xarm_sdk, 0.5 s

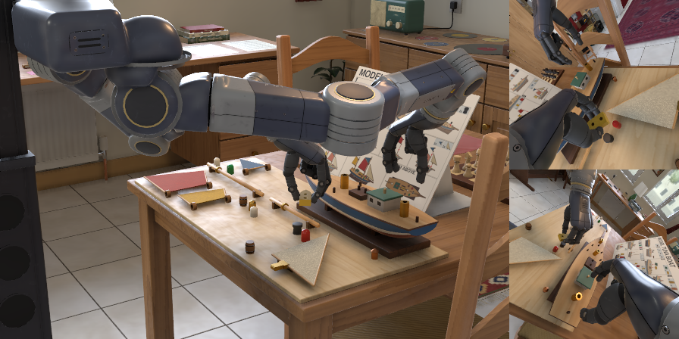R 614 -207 176, 2 -2 -100, 1 100 -2, 63, tips 15 8 124, 24 86 125, 6 85 125, -10 40 66, -22 39 60. L 484 -56 105, -1 0 -100, -79 61 0, 19, tips 15 -30 124, 24 -64 125, 7 -64 125, -10 -43 56, -22 -42 51. Base. Camera -359 -1230 651, 50 81 -32, 85 -52 -1
right.set_servo_cartesian([614.2, -206.9, 176.1, -178.8, 1.3, 179.4])
right.set_gripper_position(558)
right.move_thumb(15.1, 7.6, 124.3)
right.move_index(23.7, 85.9, 125.3)
right.move_middle(6.4, 85.5, 125.4)
right.move_ring(-10.3, 40.1, 65.6)
right.move_little(-21.8, 38.8, 59.7)
left.set_servo_cartesian([483.5, -56.4, 105.0, 179.8, -0.3, -127.9])
left.set_gripper_position(168)
left.move_thumb(15.1, -29.8, 124.0)
left.move_index(23.7, -63.9, 125.3)
left.move_middle(6.6, -63.6, 125.5)
left.move_ring(-10.1, -43.3, 55.9)
left.move_little(-21.9, -41.9, 50.6)
base.move(0.0, 0.0, 0.0)

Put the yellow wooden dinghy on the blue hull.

right.set_servo_cartesian([614.2, -206.8, 176.1, -178.8, 1.3, 179.4])
right.set_gripper_position(561)
right.move_thumb(15.3, 7.6, 124.4)
right.move_index(23.7, 85.3, 125.4)
right.move_middle(6.3, 85.6, 125.4)
right.move_ring(-10.3, 40.6, 65.5)
right.move_little(-21.5, 38.7, 59.7)
left.set_servo_cartesian([558.4, -67.4, 125.7, 179.7, -0.1, -106.3])
left.set_gripper_position(38)
left.move_thumb(16.3, -46.5, 119.1)
left.move_index(22.6, -56.3, 122.9)
left.move_middle(5.7, -54.9, 121.4)
left.move_ring(-10.4, -42.7, 56.1)
left.move_little(-21.5, -42.0, 50.5)
